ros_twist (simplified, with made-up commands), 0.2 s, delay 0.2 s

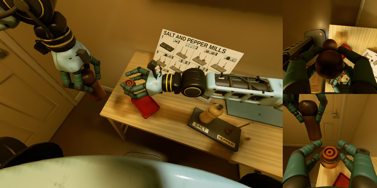R 376 93 272, 12 94 -31, 99 -13 0, 36, tips 19 -26 131, 19 26 131, -19 31 132, -19 -31 132. L 327 209 321, 0 -3 -100, 99 -13 1, 35, tips 19 26 131, 19 -26 131, -19 -26 131, -19 27 131. Base. Camera 123 11 608, 53 7 -85, 13 -99 0

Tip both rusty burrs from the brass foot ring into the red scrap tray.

right_twist: {linear: {x: 0.013, y: -0.019, z: -0.064}, angular: {x: -0.18, y: 0.22, z: -0.61}}
right_gripper: {position: 0.035}
right_thumb: {thumb_x: 0.000, thumb_y: 0.000, thumb_z: 0.000}
right_index: {index_x: 0.000, index_y: 0.000, index_z: 0.000}
right_middle: {middle_x: 0.000, middle_y: 0.000, middle_z: 0.000}
right_ring: {ring_x: 0.000, ring_y: 0.000, ring_z: 0.000}
left_twist: {linear: {x: 0.000, y: 0.000, z: 0.000}, angular: {x: 0.00, y: 0.00, z: 0.00}}
left_gripper: {position: 0.020}
left_thumb: {thumb_x: 0.000, thumb_y: 0.000, thumb_z: 0.000}
left_index: {index_x: 0.000, index_y: 0.000, index_z: 0.000}
left_middle: {middle_x: 0.000, middle_y: 0.000, middle_z: 0.000}
left_ring: {ring_x: 0.000, ring_y: 0.000, ring_z: 0.000}
cmd_vel: {linear: {x: 0.000, y: 0.000}, angular: {z: 0.00}}
